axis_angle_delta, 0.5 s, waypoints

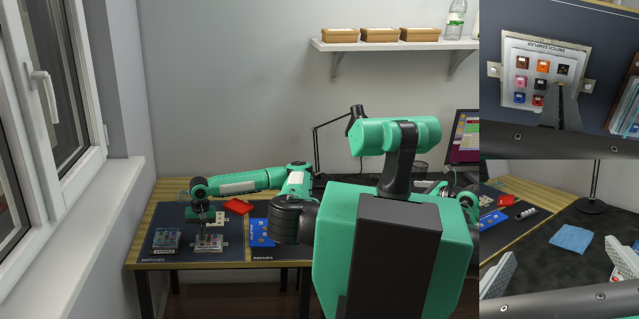R 516 -90 245, 51 80 -31, 86 -48 17, 110. L 298 625 42, 0 0 -100, -35 94 0, 3. Base. Camera -805 72 924, 86 31 -42, 33 -94 -1

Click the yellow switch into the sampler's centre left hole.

right position: 0.0 -0.1 0.0; rotation: 0.26 -0.96 -0.05 0.1
left position: 0.0 -0.1 -1.1; gripper: 0.4
base: 0.0 0.0 0.0
